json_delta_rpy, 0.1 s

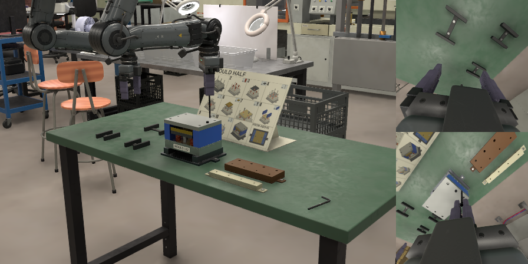R 239 -273 250, 0 1 -100, -59 -81 -1, 8. L 300 200 170, 0 0 -100, -94 -34 0, 94. Base. Camera -1060 -1389 622, 71 64 -29, 66 -75 -2

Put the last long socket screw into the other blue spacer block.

{"right": {"position": {"x": 0.5, "y": 3.0, "z": 0.5}, "rotation": {"roll": 0.0, "pitch": 0.0, "yaw": 0.5}, "grip": 0.00}}
